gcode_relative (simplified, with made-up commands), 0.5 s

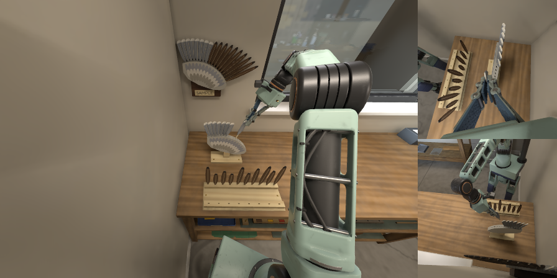R 559 212 321, -24 38 -89, 70 71 11, 2. Base. Head 24 45. Camera -5 168 736, 65 29 -71, 41 -91 0

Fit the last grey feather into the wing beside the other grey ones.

G91 G1 X16.4 Y33.3 Z-15.5 A0.8 B0.0 C0.7 S0.0
